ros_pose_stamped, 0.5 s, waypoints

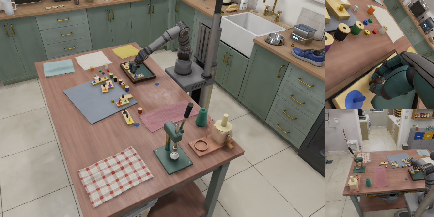R 477 -51 59, 0 0 -100, 27 -96 0, 7, tips 12 30 104, 20 48 105, 5 49 104. Base. Camera 1108 1440 1084, -39 -65 -65, -87 49 4
pose: {position: {x: 0.4772, y: -0.0509, z: 0.0586}, orientation: {x: 0.990, y: 0.138, z: -0.001, w: 0.001}}
gripper: {position: 0.0066}
thumb: {thumb_x: 0.0123, thumb_y: 0.0297, thumb_z: 0.1036}
index: {index_x: 0.0196, index_y: 0.0482, index_z: 0.1050}
middle: {middle_x: 0.0045, middle_y: 0.0494, middle_z: 0.1042}
base: {forward: 0.0000, left: 0.0000, turn_left: 0.000}

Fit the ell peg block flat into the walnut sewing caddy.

pose: {position: {x: 0.4804, y: -0.0481, z: 0.0471}, orientation: {x: 0.990, y: 0.138, z: 0.000, w: 0.001}}
gripper: {position: 0.0000}
thumb: {thumb_x: 0.0138, thumb_y: 0.0429, thumb_z: 0.0988}
index: {index_x: 0.0181, index_y: 0.0403, index_z: 0.1020}
middle: {middle_x: 0.0044, middle_y: 0.0440, middle_z: 0.1023}
